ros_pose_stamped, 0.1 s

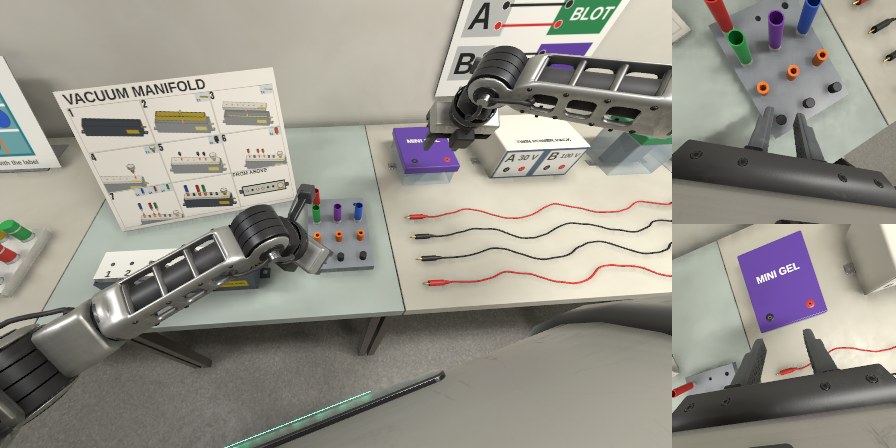R 498 -388 165, 43 -16 -89, -35 -94 0, 50. L 388 -73 58, 27 -40 -88, -83 -56 0, 27. Base. Head -18 54. Camera 109 -23 538, 56 -18 -81, -31 -95 0
right_pose: {position: {x: 0.4981, y: -0.3875, z: 0.1648}, orientation: {x: 0.957, y: -0.171, z: 0.232, w: 0.041}}
right_gripper: {position: 0.0497}
left_pose: {position: {x: 0.3876, y: -0.0733, z: 0.0576}, orientation: {x: 0.854, y: -0.456, z: 0.220, w: 0.116}}
left_gripper: {position: 0.0273}
base: {forward: 0.0000, left: 0.0000, turn_left: 0.000}
head: {pan: -0.314, tilt: 0.943}

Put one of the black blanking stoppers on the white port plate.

right_pose: {position: {x: 0.4981, y: -0.3873, z: 0.1647}, orientation: {x: 0.957, y: -0.171, z: 0.232, w: 0.041}}
left_pose: {position: {x: 0.3879, y: -0.0724, z: 0.0476}, orientation: {x: 0.855, y: -0.456, z: 0.220, w: 0.116}}
left_gripper: {position: 0.0233}
base: {forward: 0.0001, left: 0.0000, turn_left: 0.000}
